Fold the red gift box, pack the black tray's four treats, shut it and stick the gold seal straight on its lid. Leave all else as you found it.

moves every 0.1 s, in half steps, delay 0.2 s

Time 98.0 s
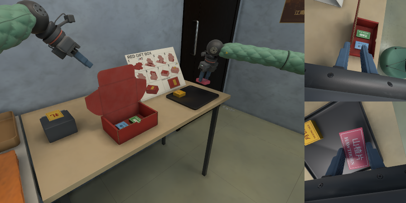C528 R580595505487597522587500549044e700559435 L440544409549576542565500424023e412528262

R407492411500494500500e436486529
R407496409500492500500
R408496407500492500500
R406496405500494500500
R407496409500494500500e413488528
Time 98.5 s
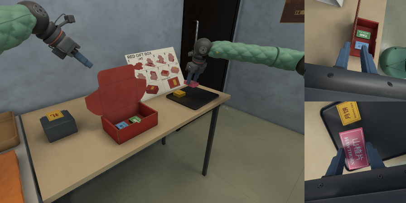C528 R555592481486597521583500555044e687555441 L440544410549576542565500424023e413528262

R407496411500492500500e412486526
R405496409500492502500e402488524
R407496411500494502500e398490522
R403498409500494500500e388492520
R402500414500494500500e387492515
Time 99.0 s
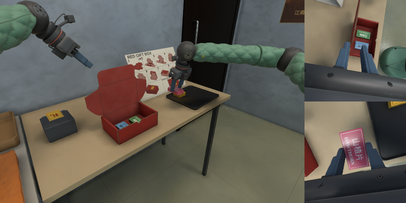C528 R529593457485597521580500560044e666551447 L440544409549576542565500424023e413528262

R401500420500492500500e384494511
R399500422e379494506
R400504424500496502500e378496499
R396504424500496502500
R396504424
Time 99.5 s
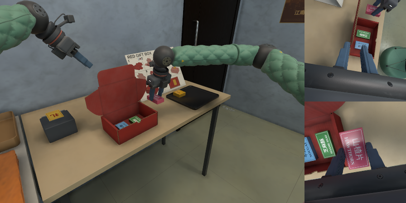C528 R501594434484597520577499564044e636547451 L439544409549576542565500424023e412528262

R398504426
R402504427
R420502438
R441500454e424504480
R473498479e461502489
